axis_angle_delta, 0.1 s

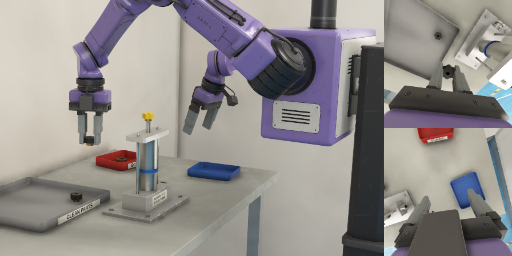R 467 -174 982, 35 -3 -94, -10 -100 0, 94. L 551 236 1007, 1 0 -100, -92 -39 -1, 26. Base. Camera -411 1482 1348, 47 -86 -19, -88 -48 3

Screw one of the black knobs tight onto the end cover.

right position: 0.0 0.0 0.0
left position: -5.3 -2.5 4.9; rotation: 0.02 0.05 1.00 9.0; gripper: 0.0
base: 0.0 0.0 0.0
